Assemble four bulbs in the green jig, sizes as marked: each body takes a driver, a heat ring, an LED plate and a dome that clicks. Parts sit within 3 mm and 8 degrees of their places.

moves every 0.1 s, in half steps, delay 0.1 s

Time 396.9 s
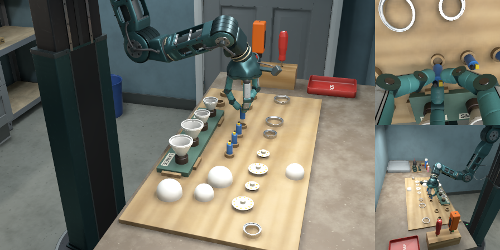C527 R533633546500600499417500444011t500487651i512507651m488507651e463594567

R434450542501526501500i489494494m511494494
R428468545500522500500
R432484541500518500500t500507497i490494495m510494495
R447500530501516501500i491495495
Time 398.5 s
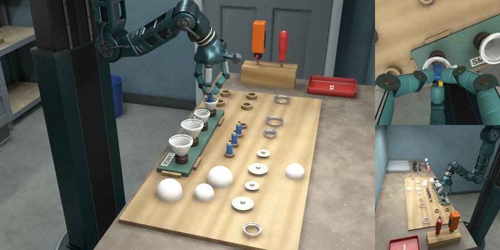C527 R511629559499600500406499467011t500487651i512507652m487507652e440597579

R500508500t500502499i498499499m502499499
R500502500t500499500i501500500m499500500
Rt500499500i501501500m499501500
Rt500498500i501501500m499501500
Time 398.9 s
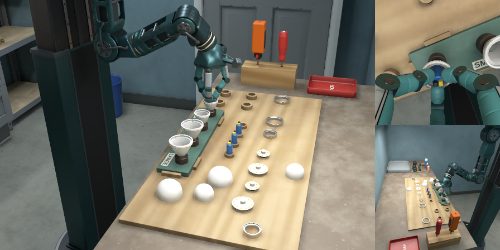C527 R511632559500600500406499467014t500486652i513508652m486508652e439597580

Rt500497500i502501500m498501500
Rt500495500i504502500m496502500
Rt500495500i504502500
hold
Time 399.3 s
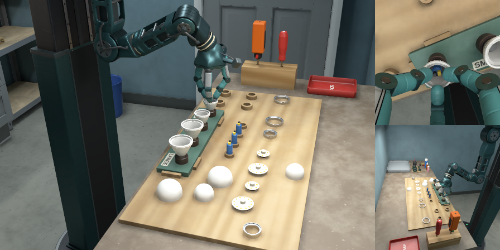C527 R511632559500600500406500467021t500482652i516509652m483510652e439597580

Rt500498501
Ri501501501
hold
Rt500499500
Rm499500500
hold
R500498500
R503490494500504500500
R509482487500510500500
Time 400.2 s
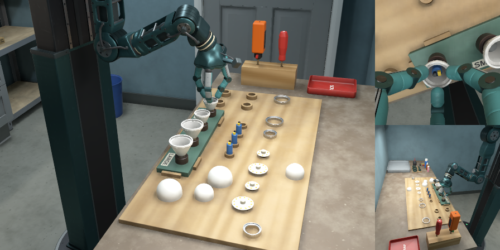C527 R511632559500600500406499467027t500478652i519511653m481511652e439597579

R519482474500518500500
R528486461500524500500
R535492448500528500500
R540496442500532500500
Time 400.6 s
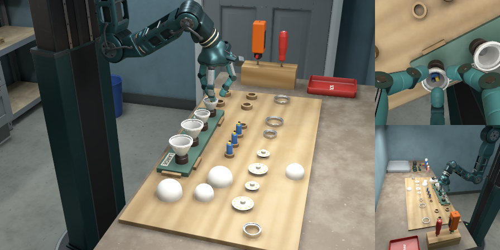C527 R515628554500600500402500479027t500478652i519511653m481511652e444597577

R543500439500532500500
R541504440499532499500
R539510440499530499500
R536516446499526499500
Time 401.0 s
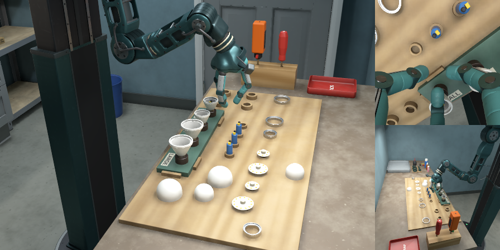C527 R525628540500600500400500506027t500478652i519511653m481511652e456596570

R527522462499520499500
R516526477499516499500
R507518490
hold
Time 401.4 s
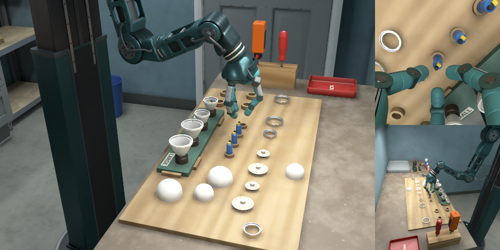C527 R530633532500600500402500520027t500478652i519511653m481511652e459595568

hold
hold
R500500500
hold
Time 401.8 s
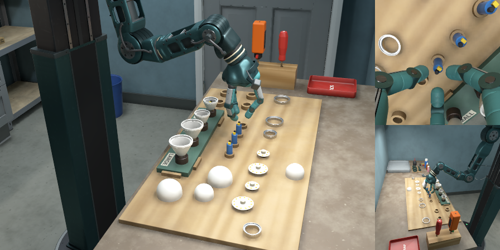C527 R530633532500600500402500520027t500478652i519511653m481511652e459595568

R500510500
R499530501
R497538500
R499534499
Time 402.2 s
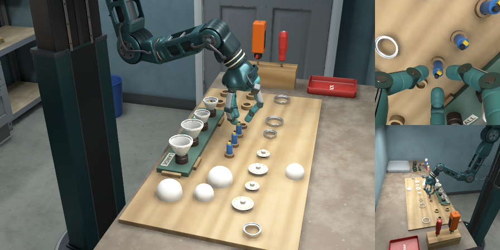C527 R530638532500600500402500520027t500478652i519511653m481511652e458595569

R501522499t500505500i495497499m504498500
R500510500
R500504500t500505500i495497500m504498500
Rt500504500m504498500
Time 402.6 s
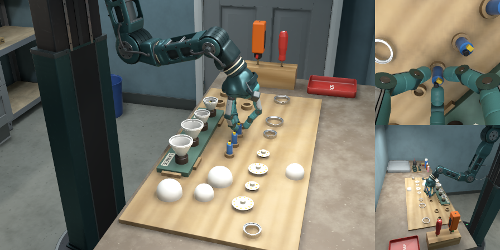C527 R530642532500600500402500519019t500482652i515509652m484509652e457596569

Rt500505498i494496497m507496497
Rt500502500i499499500m501499500
Rt500502499i496497498m503498498
R500498500t500506497i492495496m507496496
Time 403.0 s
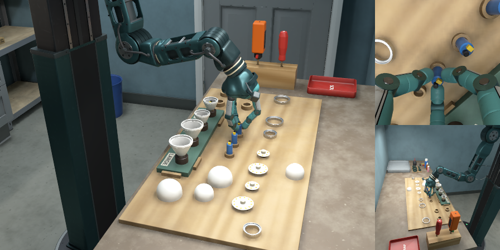C527 R530642532500600500402500519014t500485652i513507652m486508652e457596569

R500496500t500509496i488493493m511493494
R500484500t500508497i489494494m510494495
R500466500t500507497i489494494m511494495
R492448503500494500500
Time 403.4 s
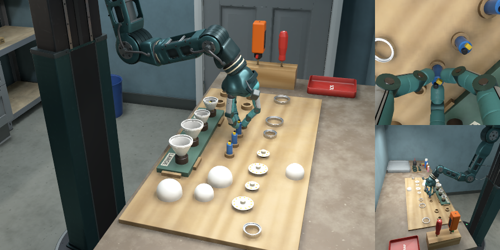C527 R530639532500600500402500520011t500487652i512507652m487507651e457596569

R475434507500486500500i490494495m509495495
R452434510500482500500t500506497i491495495
R431442515501482501500t500505497i492495496m507496496
R420458519500484503500
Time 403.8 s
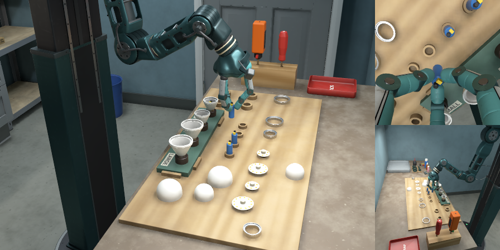C527 R523626534501600499400501510011t500486652i512507652m487507652e456596569

R420474519500484503500t500505498i492496496
R433494517501488501500t500506497i491495495m508495495
R451510512501490501500t500507497i490494495m509495495
R470514505
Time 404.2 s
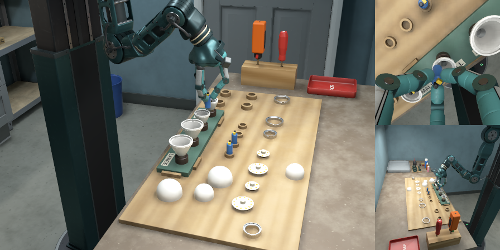C527 R507622537501600499400501500011t500486652i512507652m487507651e447597574

hold
R497502500i490494494
hold
hold
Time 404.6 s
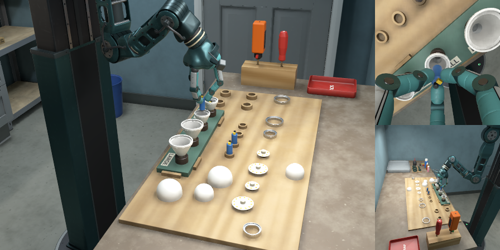C527 R505623538500600500400500498011t500486652i512507652m487507651e444597576

hold
hold
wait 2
R499522501
R497542503
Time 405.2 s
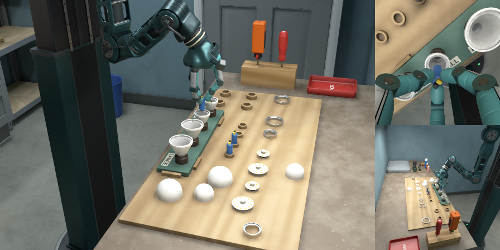C527 R505623538500600500400500498011t500486652i512507652m487507651e444597576

R497542503
R499530501t500505498i493496496m507496497
R500516500t500502499i497499499m502499499
Rt500499500i501500500m499500500
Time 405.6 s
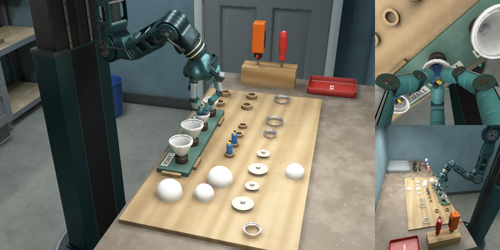C527 R504631538500600500400500498012t500486652i512507652m487507652e441597579

Rt500499500m499501500
Rt500498500i501501500m499501500
Rt500498500i502501500m498501500
Rt500495500i505503500m496502500
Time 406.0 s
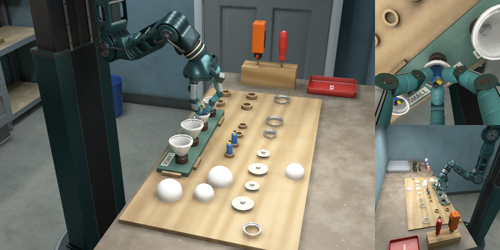C527 R504632538500600500400500498016t500484652i514508652m485509652e441597579

Rt500495500
hold
Ri502501500
hold
hold
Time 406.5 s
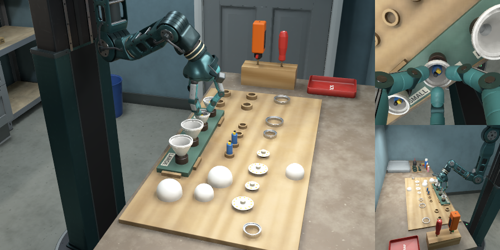C527 R504632538500600500400500498025t500479652i518511652m482510652e441597579

R510490493500502500500
R523478481500508500500
R546480459500516500500
R567490439500520500500
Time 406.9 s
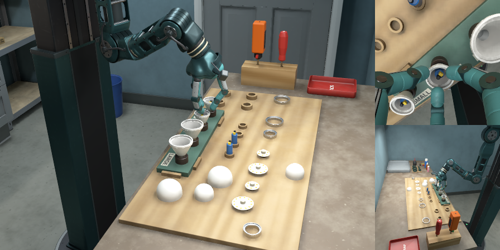C527 R509629534500600500400500504026t500479652i519511652m482511652e446597574

R575500430500522500500
R571510435500522500500
R555522453499518499500
R533528473499514499500
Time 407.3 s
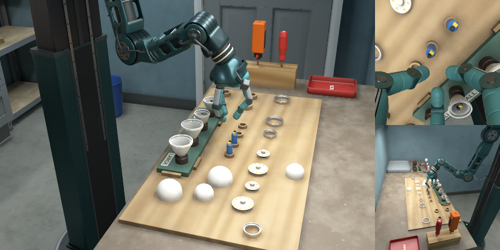C527 R524631521499600500402499519026t500479652i519511652m482511652e459594564

R514520488
hold
hold
hold
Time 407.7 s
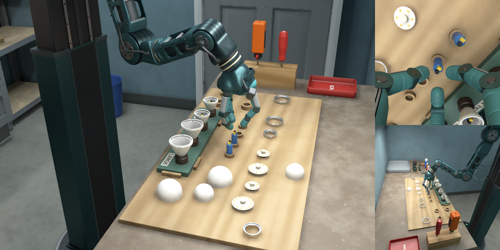C527 R526633519500600500403500522026t500479652i519511652m482511652e460594563

R499522499
R497540500
R499540501
R499530501t500502500i498499500m501499500
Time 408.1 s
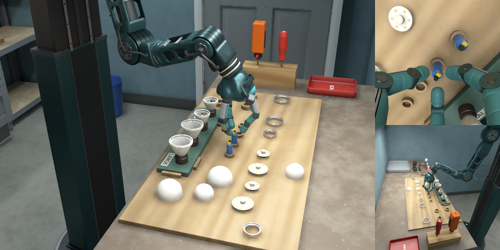C527 R526639519500600500403500522026t500479652i519511652m482511652e459594564

R499518501t500504500i496498500m503498500
hold
Rt500504500i496498500m503498500
Rt500503500i497498500m503498500
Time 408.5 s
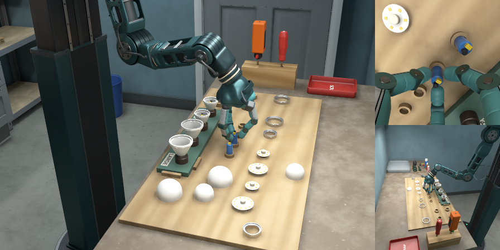C527 R526642519500600500402500522018t500483652i515509652m485509652e458595565

Ri497498499m503498499
Rt500508496i488493493m512493494
Rt500501500i499499500m501500500
Rt500505498i493496497m507496497
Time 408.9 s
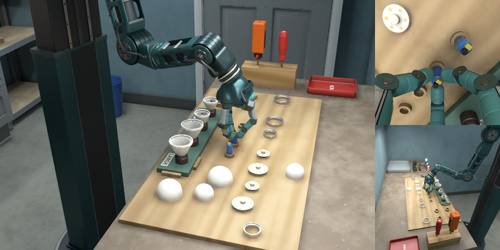C527 R526642519500600500403500522012t500486651i512507651m487507651e458595565

R500494500t500510495i486492492m513492492
R500474500t500513493i483490489m516491490
R497450500t500511494i486492491m514492491
R481432496500496500500t500510495i487492492m513493493
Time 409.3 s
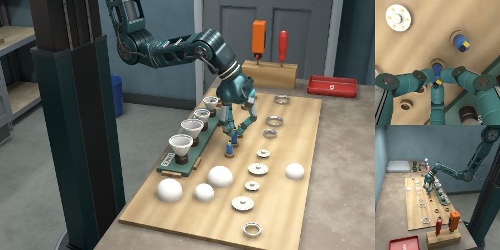C527 R526638519500600500402500522011t500486651i511507651m488507651e458595564

R460424496500494500500
R438430497
R419444493501500501500
R412462492501504501500
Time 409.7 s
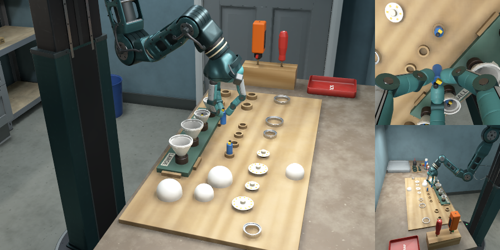C527 R513622518501600499402501520011t500486651i511507651m488507651e455595564

R413478494501506501500
R432498494500506503500
R453512498
R477512498
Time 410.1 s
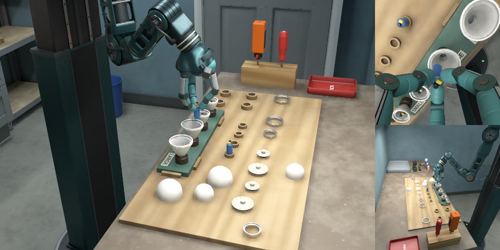C527 R499619517500600499403501523011t500486651i511507651m488507651e450596567

hold
R500502500
hold
R500502500
